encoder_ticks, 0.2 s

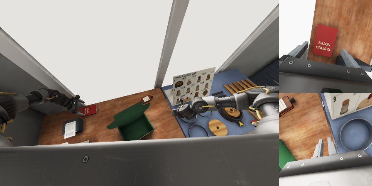R joints 58 50 -113 114 -29 -53 -59, 399 -303 112, 38 0 -93, 13 -99 5, 16. L joints 60 52 -107 61 -36 20 -153, 480 475 77, 7 -32 -94, -98 -22 0, 110. Torso joints 945. Base. Camera 121 -3 848, 54 -3 -84, -5 -100 0
2706,2622,760,3345,1720,1445,1375,16,2727,2642,825,2742,1634,2270,306,110,945,0,0,2048

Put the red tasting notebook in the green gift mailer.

2706,2622,760,3345,1721,1444,1375,16,2723,2635,825,2728,1639,2272,304,110,946,0,0,2048
